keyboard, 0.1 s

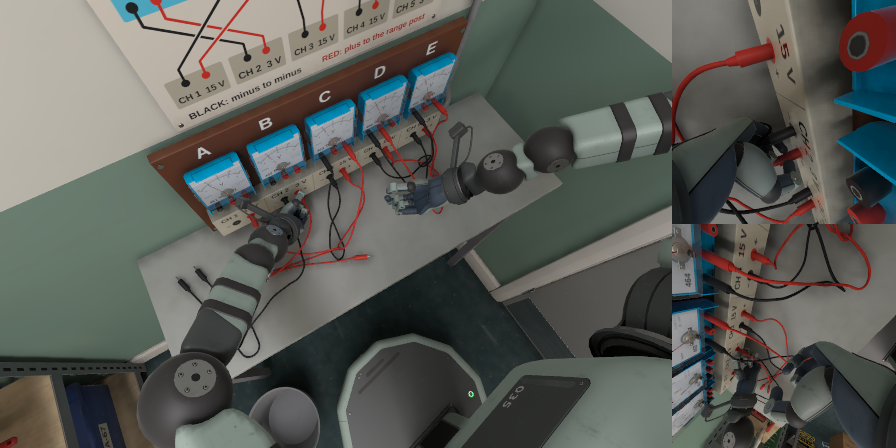R 87 589 296, -100 5 -3, 4 100 5, 11, tips 14 23 90, 14 57 91, 5 36 62, -8 34 55. L -80 703 352, 40 15 91, 16 -98 9, 4, tips 13 -27 90, 15 -51 91, 5 -36 59, -9 -34 53. Base. Camera 762, -1 93 38, 100 1 0

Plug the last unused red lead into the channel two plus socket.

R> x1 L> a1 s4 z5
